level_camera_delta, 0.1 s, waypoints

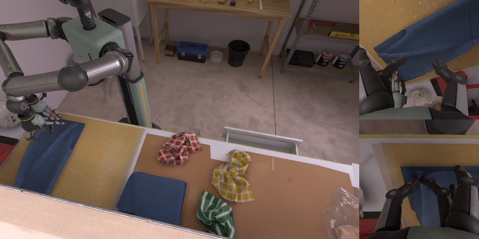R -818 1093 850, 2 100 0, 99 -2 -13, 0, tips 0 -8 146, 23 77 145, 0 9 148, -23 78 145. L -678 946 621, 0 100 0, -63 0 -78, 54, tips 0 37 145, 23 -103 129, 0 -35 146, -23 -103 129. Base. Camera 1979, 0 79 61, 100 -1 0

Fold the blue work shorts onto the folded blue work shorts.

R496499502500501495500t500525484i500501500m500460473r500500500 L500500501499500500501t500500500i500500500m500500500r500500500 B500500500
